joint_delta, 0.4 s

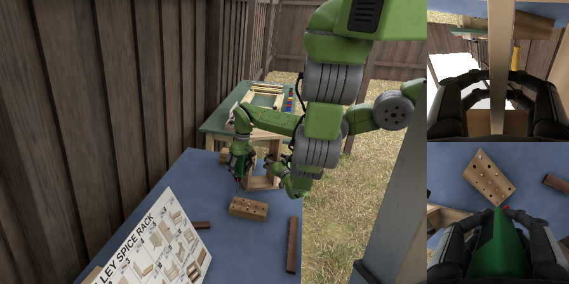R joints -45 40 10 43 144 111 89, 491 206 169, 2 2 -100, -16 99 2, 18, tips 20 -16 145, 18 18 145, -18 18 146, -18 -18 145. L joints -34 0 36 12 21 56 -131, 606 -22 139, 99 -14 1, 14 99 0, 9, tips 19 12 130, 18 -13 130, -18 -13 130, -18 13 130. Torso joints 844. Base. Camera -431 646 790, 85 -30 -43, -32 -95 3

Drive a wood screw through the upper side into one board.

R499490516511486527487485t499528485i501458472m500458474r500541475 L500496507500504495499491t500479483i500532465m500534472r500468477 B500500500
